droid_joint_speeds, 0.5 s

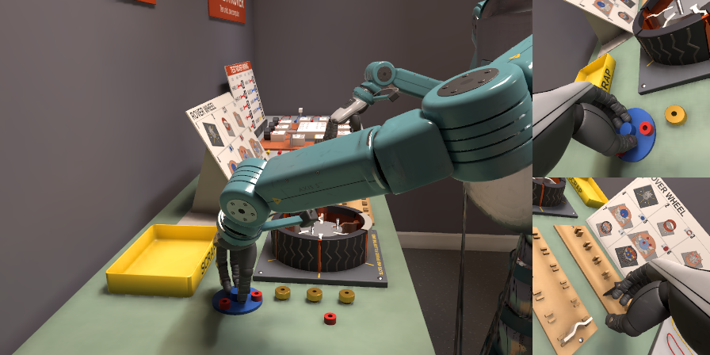R joints -12 47 19 125 57 -72 -5, 381 -374 108, 0 0 -100, 94 34 0, 24, tips 15 27 124, 24 66 125, 6 66 125. L joints 66 40 -83 65 102 -40 -47, 563 231 9, 0 0 -100, -55 83 0, 20, tips 15 -29 125, 24 -64 125, 6 -65 126. Torso joints 341. Base. Camera 421 888 387, 13 -95 -27, -99 -13 -2

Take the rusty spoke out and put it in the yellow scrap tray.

[0.00, 0.00, 0.00, 0.00, 0.00, 0.00, 0.00, 0.75, 0.000, 0.000, 0.000, 0.000, 0.000, 0.000, 0.000, 0.000, 0.000, 0.08, 0.07, 0.00, 0.13, -0.04, -0.06, 0.10, 0.75, 0.000, 0.000, 0.000, 0.000, 0.000, 0.000, 0.000, 0.000, 0.000, 0.000, 0.000, 0.000, 0.000]
